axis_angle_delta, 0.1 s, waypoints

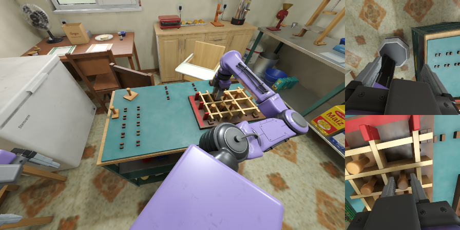R 207 -633 94, 0 0 -100, 74 -67 0, 36. L 370 110 251, 0 0 -100, 48 -88 0, 94. Base. Head -52 52. Camera 96 -60 561, 38 -49 -78, -79 -61 0

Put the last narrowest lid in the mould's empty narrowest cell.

right position: 0.8 0.6 2.0; rotation: -0.79 -0.61 0.02 0.1
left position: -0.1 0.0 0.0
base: 0.0 0.0 0.0
head: 0.6 -0.1
